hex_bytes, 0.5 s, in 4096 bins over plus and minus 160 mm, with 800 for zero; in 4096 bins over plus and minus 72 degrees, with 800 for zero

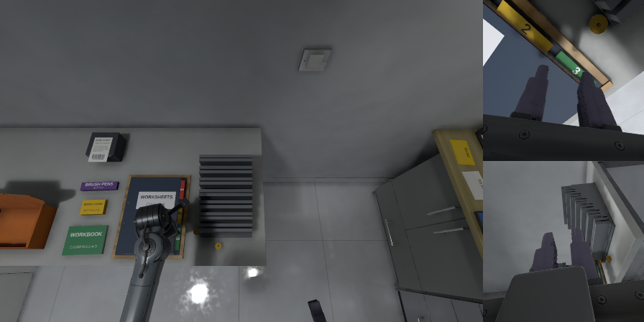R 211 771 -112, -25 3 97, 10 99 0, 20. L -242 837 113, 1 100 0, 54 0 -84, 36. Base. Head 0 66. Camera 922, 0 91 41, 100 0 0

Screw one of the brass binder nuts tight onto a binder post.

800800800800800800C9792B8D185E7FC7FC98E9DF800800800800800
